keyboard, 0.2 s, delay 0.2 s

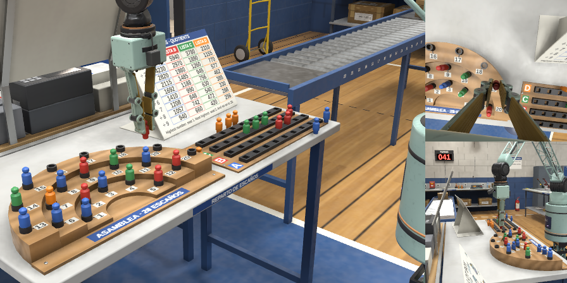R -183 517 1362, 2 100 1, 64 -2 76, 20. Base. Camera 1487, 0 39 92, 100 0 0

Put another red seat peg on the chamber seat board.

> a42 r2 s25 x9
